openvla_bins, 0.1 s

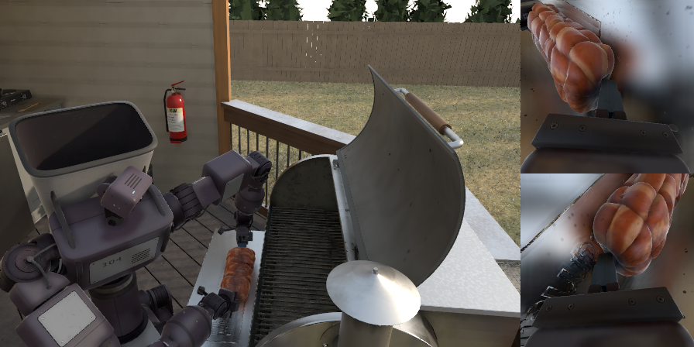R -102 484 1413, 31 23 92, 24 -96 15, 0. L -82 357 1681, -1 90 -44, -1 44 90, 0. Camera 1728, 1 -90 -43

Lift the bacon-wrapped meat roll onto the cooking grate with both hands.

128 124 127 139 130 124 1 128 125 126 116 127 128 1
